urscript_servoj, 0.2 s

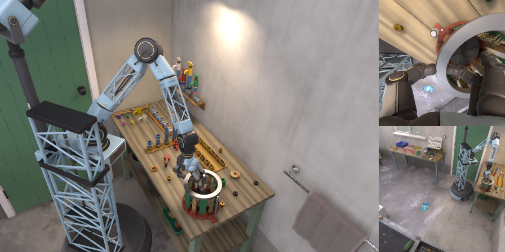R joints 37 37 -48 127 51 34 -32, 173 -506 158, 0 -5 -100, -1 -100 5, 16, tips 0 -22 158, 30 95 176, 0 17 159, -30 94 176. Torso joints 527. Base. Camera -801 -874 1291, 75 29 -59, 39 -92 5
servoj([0.6521, 0.6462, -0.8330, 2.2165, 0.8907, 0.5990, -0.5616])
rq_move(229)
set_thumb([0.000, -0.022, 0.158])
set_index([0.030, 0.095, 0.176])
set_middle([0.000, 0.017, 0.159])
set_ring([-0.030, 0.094, 0.176])
set_torso([0.527])
set_base([0.000, 0.000, 0.0000])

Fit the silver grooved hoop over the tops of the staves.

servoj([0.6528, 0.6460, -0.8321, 2.2167, 0.8913, 0.5981, -0.5625])
rq_move(227)
set_thumb([0.000, -0.023, 0.158])
set_middle([0.000, 0.018, 0.160])
set_base([0.000, 0.000, -0.0002])
